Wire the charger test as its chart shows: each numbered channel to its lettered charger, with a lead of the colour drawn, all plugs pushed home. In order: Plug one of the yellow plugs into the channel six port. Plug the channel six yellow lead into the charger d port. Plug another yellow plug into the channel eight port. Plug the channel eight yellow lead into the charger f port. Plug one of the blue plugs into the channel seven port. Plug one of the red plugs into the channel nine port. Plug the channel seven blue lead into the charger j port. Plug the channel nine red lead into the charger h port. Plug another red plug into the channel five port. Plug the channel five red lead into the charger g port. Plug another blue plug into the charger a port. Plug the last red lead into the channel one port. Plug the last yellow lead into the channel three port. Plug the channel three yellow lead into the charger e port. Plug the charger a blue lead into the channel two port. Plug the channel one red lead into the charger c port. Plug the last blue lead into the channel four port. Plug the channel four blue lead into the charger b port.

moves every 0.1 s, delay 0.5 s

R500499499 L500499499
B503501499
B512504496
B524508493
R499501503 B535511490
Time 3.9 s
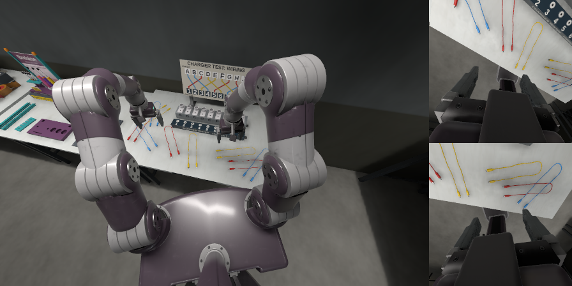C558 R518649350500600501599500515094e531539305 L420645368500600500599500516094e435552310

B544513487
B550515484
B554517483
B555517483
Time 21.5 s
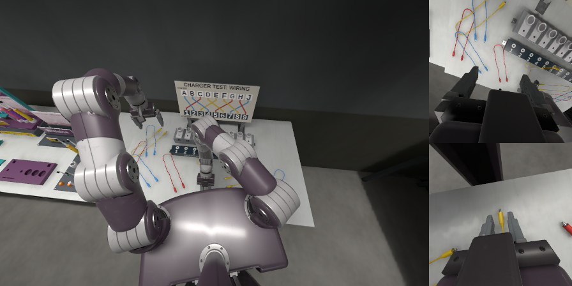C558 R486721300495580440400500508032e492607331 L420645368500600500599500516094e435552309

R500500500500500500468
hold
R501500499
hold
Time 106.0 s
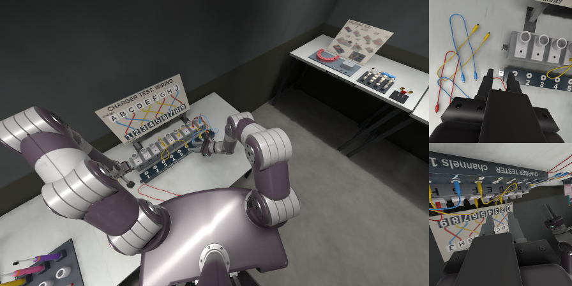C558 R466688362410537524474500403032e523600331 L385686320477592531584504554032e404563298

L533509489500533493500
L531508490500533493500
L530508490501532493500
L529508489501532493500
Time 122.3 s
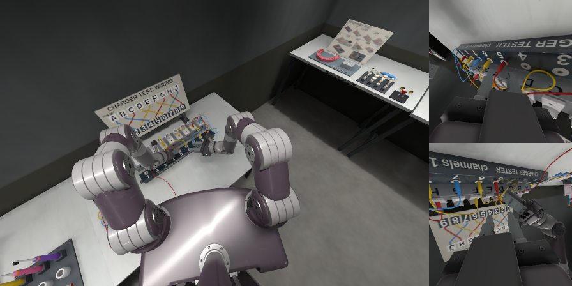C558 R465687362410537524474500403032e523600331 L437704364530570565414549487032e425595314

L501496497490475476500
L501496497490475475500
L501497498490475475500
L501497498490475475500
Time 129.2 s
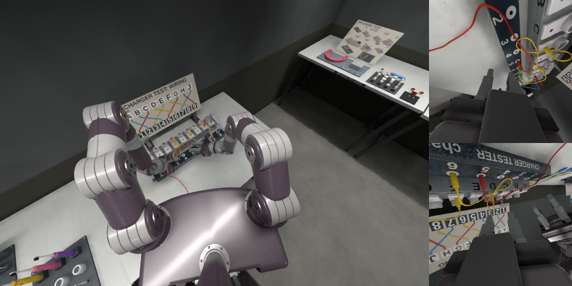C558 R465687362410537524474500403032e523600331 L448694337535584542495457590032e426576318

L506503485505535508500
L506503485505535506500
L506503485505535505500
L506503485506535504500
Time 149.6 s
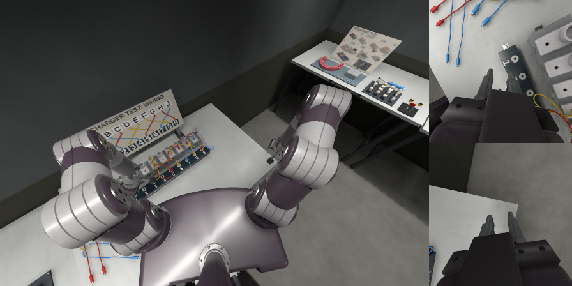C558 R589683356523588541588500452032e568564319 L393697291475593472481523595032e418577292

L482503482501465504500
L481503482501464504500
L480503481500465504500
L479504481499465503500
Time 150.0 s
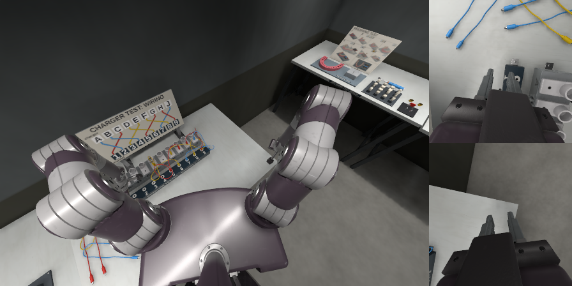C558 R589683356523588541588500452032e568565319 L385699283490594467432517572032e407579288

L479504481499465503500
L477504480498465504500
L476505479497465503500
L474505478496465503500
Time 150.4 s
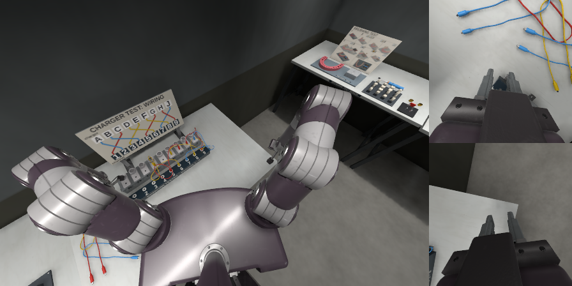C558 R589683356523588541588500452032e568565319 L377701275504594467404513524032e397583282

L473507477496465503500
L472512476496465502500
L473518477495468502500e477531480
L483524485496479502500e480527488
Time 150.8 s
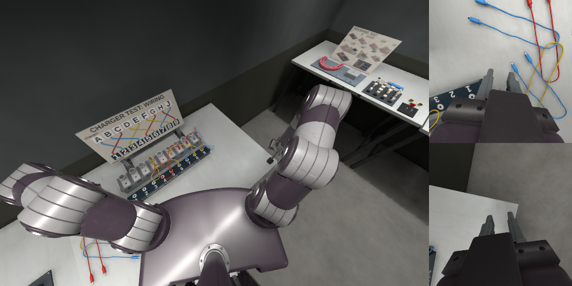C558 R589683356523588541588500452032e569565319 L367703267517594471405508470032e388589273

Re499500500 L494525494498491501500e489523496
L500515499
hold
L501499501
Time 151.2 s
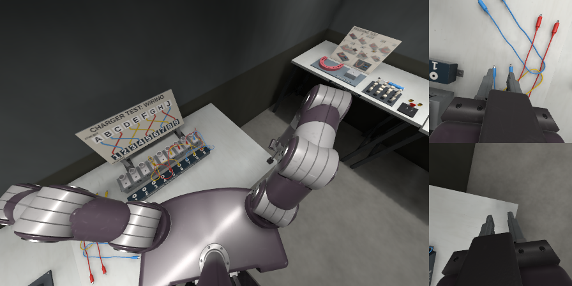C558 R589683356523588541588500452032e568565319 L354708257530593478435503424032e378601264

hold
hold
hold
L501499500
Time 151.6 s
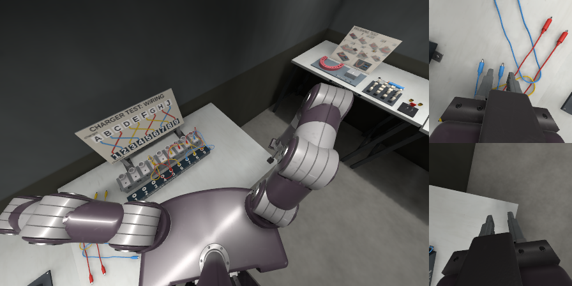C558 R589682356523588541588500452032e569563319 L352715254532593480447500415032e376607262

L502499501
hold
hold
hold
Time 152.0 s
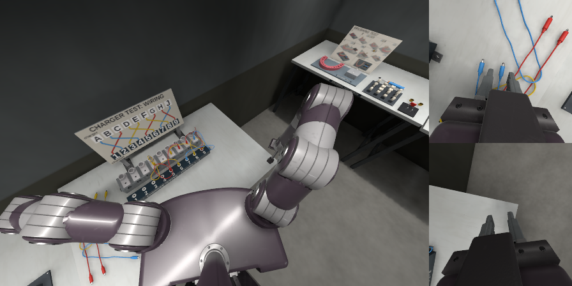C558 R589682356523588541588500452032e569563319 L352715254532593480446500416032e376607263

L500507498500501500500
L499514496500502500500
L499516496500502500500
L500515497
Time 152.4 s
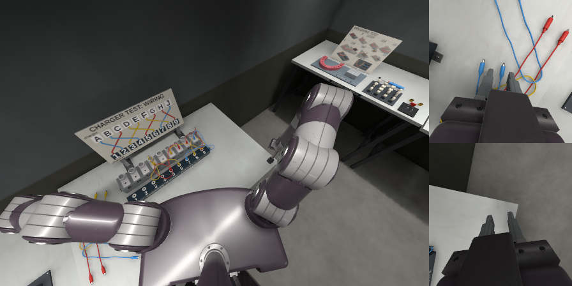C558 R589682356523588541588500452032e568563319 L352715254532593480446500416032e376607263

L500510498500501501500
L501505499
L502502500
hold
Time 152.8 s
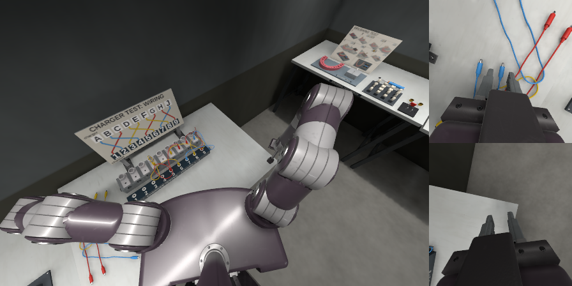C558 R589682356523588541588500452032e569563319 L351720253532593479444500417032e375612263

hold
L500499499500500500468
hold
hold
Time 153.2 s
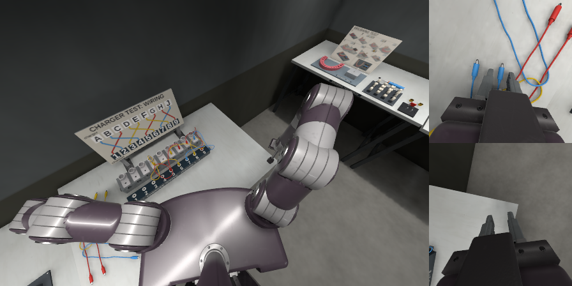C558 R589682356523588541588500452032e569563319 L351724253531593479444500417032e375615263

L501499500
hold
hold
hold
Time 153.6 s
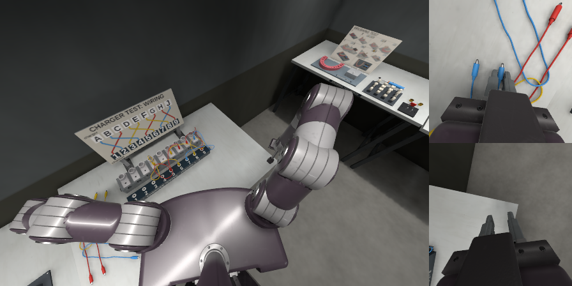C558 R589682356523588541588500452032e569563319 L351724253531593479444500417011e375615262

Le496497500
Le492494500
Le491493500
hold
Re500500501 Le493495500
L500491500501500501500
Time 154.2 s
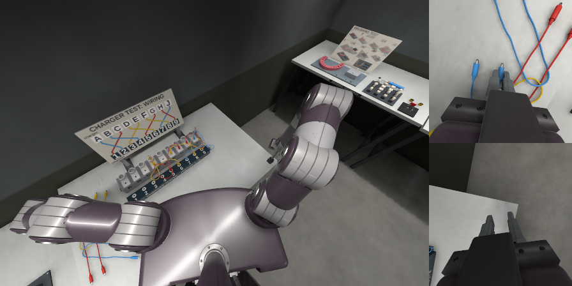C558 R589682356523588541588500452032e568563319 L351724253531593479444500417011e375615263

L500474501502501501500
L494464511505504504500
Re503499506 L483467530511511510500e503478503
L475476544515516514500
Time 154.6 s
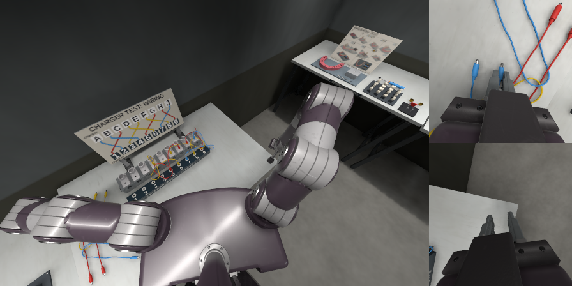C558 R589681356523588541588500452032e568563319 L351723253531593479444500417011e371612263

L472484549515517518500
L471490548513518521500
L470491545510518522500
L472491542507518523500
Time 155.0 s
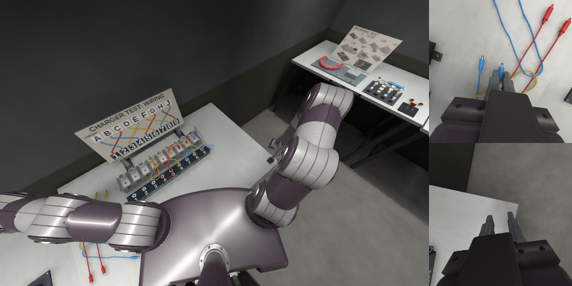C558 R589682356523588541588500452032e569563320 L347712260522596485437502423011e373599265

L473491542505517525500
L479490539505515523500
L491489536508513519500
L500489534510512516500
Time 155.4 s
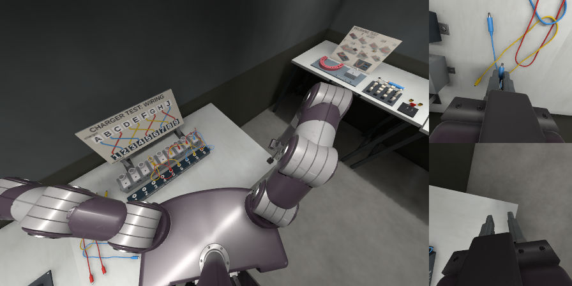C558 R589683356523588541588500452032e569564320 L334707280491600501418493443011e377592272

L515489531514511513500
L530487522520510511500
L542486516525508508500
L548486510528506503500
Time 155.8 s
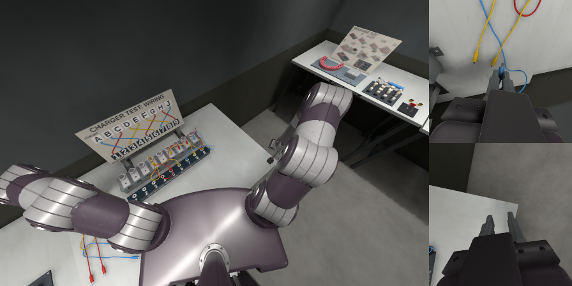C558 R589683356523588541588500452032e569564320 L325703297460591514414468460011e380590278

L551486507529505500500
L553486507530503497500
L556489507530502495500
L559493507529503493500
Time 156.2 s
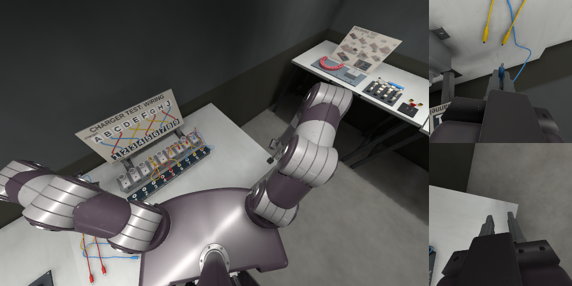C558 R589683356523588541588500452032e569564320 L336698308450575543414464463011e382588277

L545502506522503494500
L522516505512502497500e480542499
L507518503e469535505
hold
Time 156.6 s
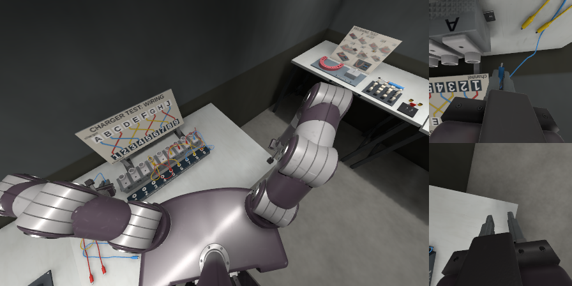C558 R589683356523588541588500452032e569564320 L360692311455551573412485455011e382594270

L501501499501500500500
L502499499
hold
hold
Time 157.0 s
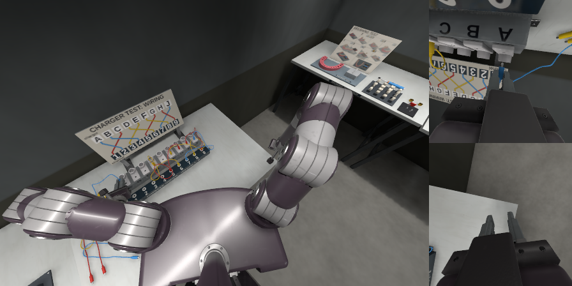C558 R589682356523588541588500452032e569564320 L371697314459538583410500456011e374609269

hold
hold
L501502498
L503505496
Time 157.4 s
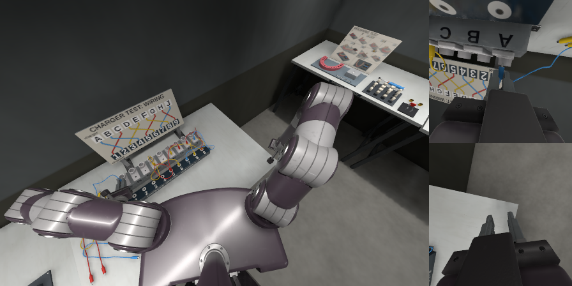C558 R589682356523588541588500452032e569564320 L372697314459537584410500456011e373611269

L503506497
L501506498
L500506499
L501507499
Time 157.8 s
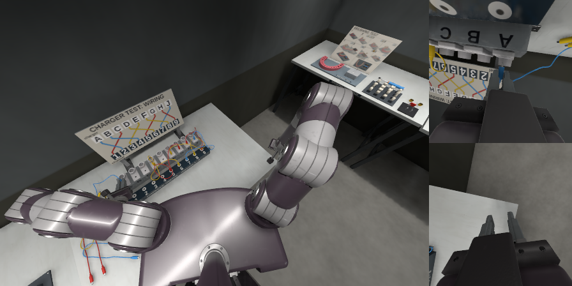C558 R589682356523588541588500452032e569564320 L372698314460537584410500456011e374611268

L501508499
L501508499
L501509500
L501508500
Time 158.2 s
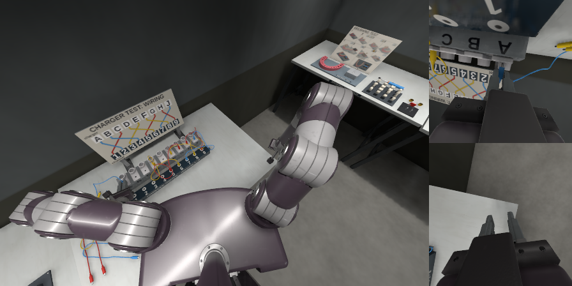C558 R589682356523588541588500452032e569564320 L372700313459537584410500456011e374614267

hold
hold
L502503499
L502500499
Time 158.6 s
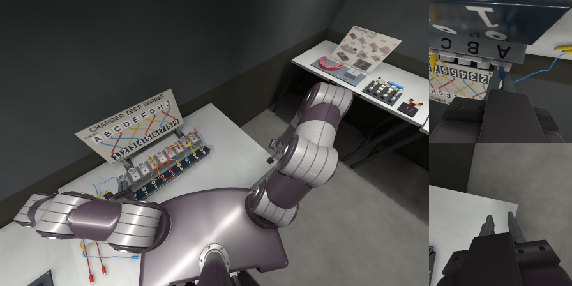C558 R589682356523588541588500452032e569564320 L372702313459535584410500456011e373617267

L502499499
L502499499499500499517
hold
hold
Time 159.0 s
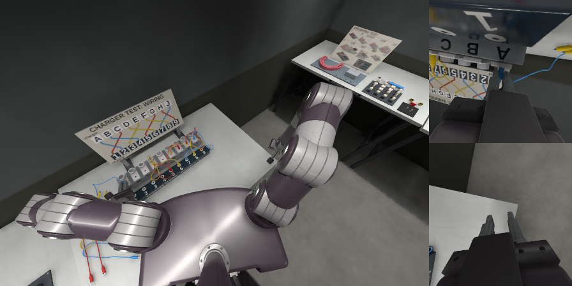C558 R589682356523588541588500452032e569564320 L372702313459535584410500456011e373617267

hold
hold
hold
L501497497
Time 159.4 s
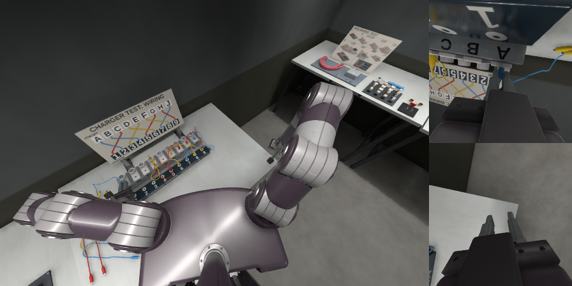C558 R589682356523588541588500452032e569564320 L372702313459537583410500456011e374616267

L506489486498499500500
L510481473494498500500
L507481463486496499500
L503485457478495497504
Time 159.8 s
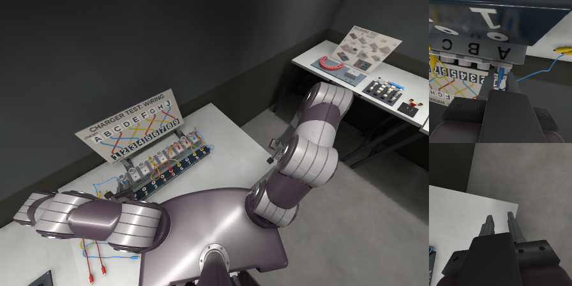C558 R589682356523588541588500452032e569564320 L373702313459537583410500456028e374616267

L499490456474496494500
L496494457473498492500
L494497459473500491500
L495499460473501490500
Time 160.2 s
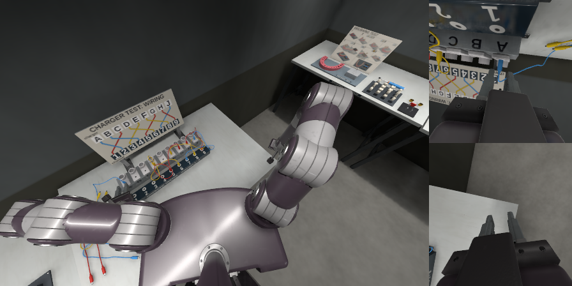C558 R589682356523588541588500452032e569564320 L375696302456547577412495453028e374606257

L495499461474502488500
L495500461475502488500
L494500462474501493500
L494499465474501498500
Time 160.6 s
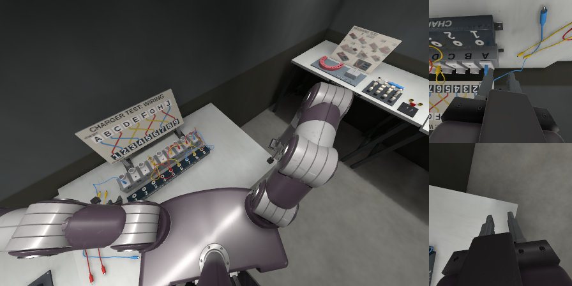C558 R589682356523588541588500452032e569564320 L374693283461577551412486454032e377583252

L494498467474501503500
L493498466473501505500
L494499462472500500500
L495500460473496494500
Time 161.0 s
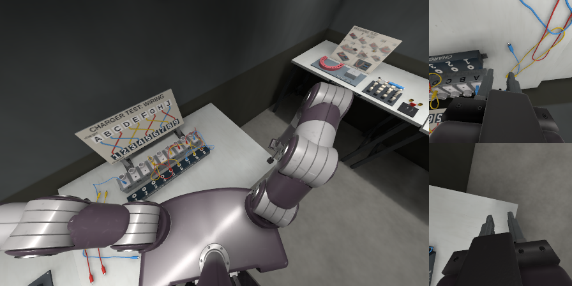C558 R589682356523588541588500452032e569564320 L372694266474595519409482462032e382570255

L498502463480491487500
L500503468488487483500
L499505470493485483500
L499508469494484484500
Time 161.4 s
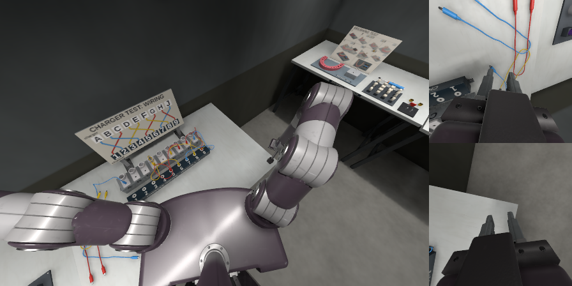C558 R589682356523588541588500452032e569564320 L368693250471594482409467474032e382570261

L499512466490485484500
L498516464485486484500
L499521466483486483500
L499527469485486482500
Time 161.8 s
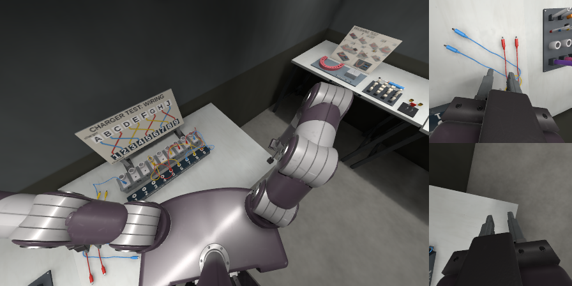C558 R589682356523588541588500452032e569564320 L368695235497592460409481464032e377573259

L500530479490490487500
L502530491495495494500
L502520497
hold
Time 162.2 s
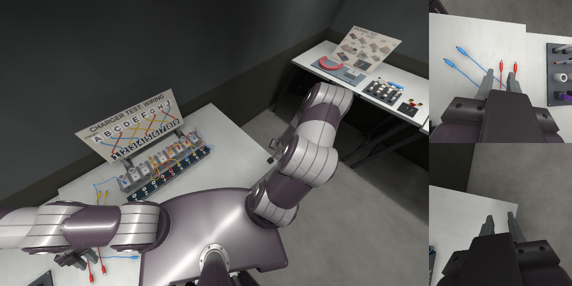C558 R589682356523588541588500452032e569564320 L367702220530579447416495445032e370591253

L500500500499501501500
hold
hold
L502505499
